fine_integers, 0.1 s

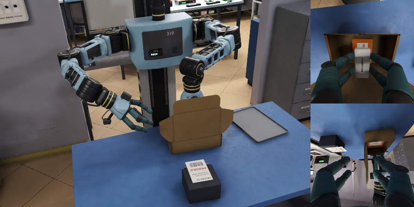R 601 -189 909, 14 78 -61, -98 18 0, 53, tips 19 -35 131, 19 35 131, -19 35 131, -19 -35 131. L 544 -3 833, 0 0 -100, 5 100 0, 30, tips 19 23 130, 19 -23 131, -19 -23 130, -19 23 130. Base. Camera 1437 -310 1461, -85 16 -50, 22 97 -7
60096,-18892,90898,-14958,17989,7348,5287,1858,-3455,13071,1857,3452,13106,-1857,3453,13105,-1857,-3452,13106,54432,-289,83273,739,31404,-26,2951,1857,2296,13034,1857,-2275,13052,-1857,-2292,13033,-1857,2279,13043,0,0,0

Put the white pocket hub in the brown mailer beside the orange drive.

60096,-18913,90891,-14965,17996,7337,5338,1858,-3477,13073,1857,3490,13108,-1857,3491,13108,-1857,-3489,13108,54220,-240,81612,736,31403,-22,1465,1857,1276,12750,1857,-754,12611,-1857,-685,12540,-1857,680,12536,-3,-4,0
